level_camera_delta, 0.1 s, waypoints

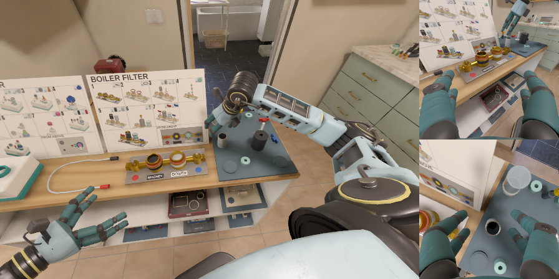R 36 431 446, -22 92 34, 83 0 55, 72, tips 19 -44 131, 19 44 131, -19 43 132, -19 -43 131. L -279 446 148, 50 31 81, 85 0 -52, 112, tips 19 66 131, 19 -66 131, -19 -66 131, -19 66 131. Base. Head -27 49. Camera 545, 0 75 66, 100 0 0

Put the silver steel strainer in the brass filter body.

R509512507502510501501t500500500i500500500m500500500r500501500 L499500500500499500500 B500501500 E502500
